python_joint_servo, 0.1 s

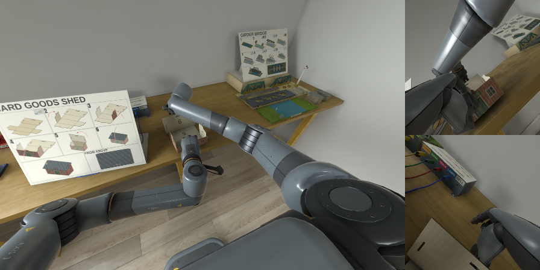R joints 56 29 -46 70 38 -62 34, 752 -104 36, 2 0 -100, 98 19 2, 69, tips 17 -13 122, 29 102 125, 6 44 75, -13 40 67. L joints 52 22 -87 108 -24 -87 97, 500 -126 52, 60 -11 -79, -78 13 -61, 0, tips 24 -44 81, 23 -47 124, 6 -43 75, -13 -40 67. Torso joints 564. Base. Head -21 46. Camera 125 -29 520, 65 -25 -72, -36 -93 0
right.servo_j([0.982, 0.507, -0.809, 1.225, 0.662, -1.090, 0.595])
right.gripper.move(0.069)
right.move_thumb(0.017, -0.013, 0.122)
right.move_index(0.029, 0.102, 0.125)
right.move_middle(0.006, 0.044, 0.075)
right.move_ring(-0.013, 0.040, 0.067)
left.servo_j([0.910, 0.392, -1.522, 1.884, -0.416, -1.515, 1.691])
left.gripper.move(0.000)
left.move_thumb(0.024, -0.044, 0.081)
left.move_index(0.023, -0.047, 0.124)
left.move_middle(0.006, -0.043, 0.075)
left.move_ring(-0.013, -0.040, 0.067)
torso.move(0.564)
base.move(0.000, 0.000, 0.000)
head.move(-0.368, 0.803)

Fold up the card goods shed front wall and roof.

right.servo_j([0.955, 0.502, -0.819, 1.226, 0.642, -1.065, 0.605])
right.gripper.move(0.070)
right.move_thumb(0.017, -0.014, 0.122)
right.move_index(0.029, 0.106, 0.123)
right.move_ring(-0.013, 0.040, 0.066)
left.servo_j([0.923, 0.398, -1.532, 1.876, -0.409, -1.508, 1.708])
left.move_thumb(0.024, -0.044, 0.080)
left.move_index(0.023, -0.047, 0.123)
torso.move(0.565)
head.move(-0.365, 0.802)
